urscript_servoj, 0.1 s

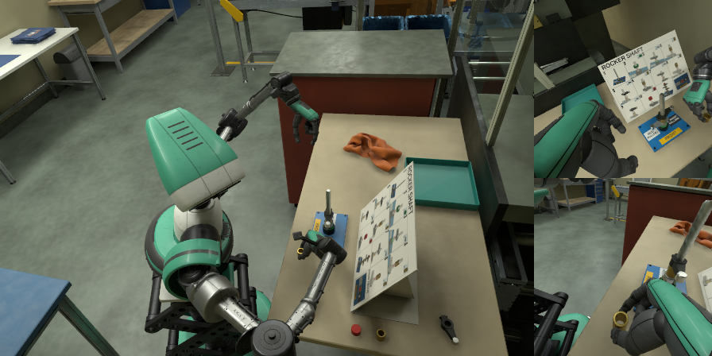R joints 112 58 -104 118 132 -55 -19, 369 -58 904, -48 15 -86, 30 95 -1, 10, tips 15 29 124, 15 65 125, 7 44 65, -10 40 58, -21 40 53. L joints 100 70 -45 105 112 -90 21, 449 232 1144, -16 -30 -94, -87 49 -1, 23, tips 15 -20 124, 15 -73 126, 6 -43 74, -10 -40 66, -21 -40 60. Torso joints 174. Base. Camera 292 -817 1922, 0 75 -66, 99 -10 -12
servoj([1.9613, 1.0100, -1.8181, 2.0512, 2.3105, -0.9617, -0.3258]) # right
rq_move(228) # right
set_thumb([0.015, 0.029, 0.124]) # right
set_index([0.015, 0.065, 0.125]) # right
set_middle([0.007, 0.044, 0.065]) # right
set_ring([-0.010, 0.040, 0.058]) # right
set_little([-0.021, 0.040, 0.053]) # right
servoj([1.7456, 1.2205, -0.7831, 1.8403, 1.9531, -1.5763, 0.3689]) # left
rq_move(194) # left
set_thumb([0.015, -0.020, 0.124]) # left
set_index([0.015, -0.073, 0.126]) # left
set_middle([0.006, -0.043, 0.074]) # left
set_ring([-0.010, -0.040, 0.066]) # left
set_little([-0.021, -0.040, 0.060]) # left
set_torso([0.174])
set_base([0.000, 0.000, 0.0000])

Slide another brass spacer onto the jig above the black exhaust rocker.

servoj([2.0395, 0.9610, -1.7893, 1.9981, 2.3176, -0.9363, -0.1630]) # right
rq_move(255) # right
set_thumb([0.016, 0.035, 0.122]) # right
set_index([0.016, 0.058, 0.123]) # right
set_middle([0.006, 0.045, 0.064]) # right
set_ring([-0.011, 0.042, 0.058]) # right
set_little([-0.021, 0.041, 0.052]) # right
servoj([1.7464, 1.2201, -0.7830, 1.8401, 1.9530, -1.5772, 0.3695]) # left
rq_move(193) # left
set_thumb([0.016, -0.020, 0.124]) # left
set_little([-0.021, -0.039, 0.060]) # left
set_base([0.000, 0.000, 0.0001])
